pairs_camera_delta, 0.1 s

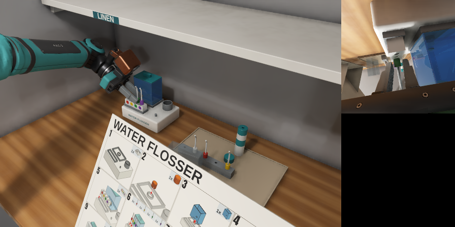R -116 -55 975, 73 68 -2, 47 -49 73, 20. Camera 1456, 0 -83 -56

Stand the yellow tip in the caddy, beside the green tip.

position x=+0 y=-5 z=-3 rotation rx=+0.1 ry=+0.0 rz=+0.0 grip=+7
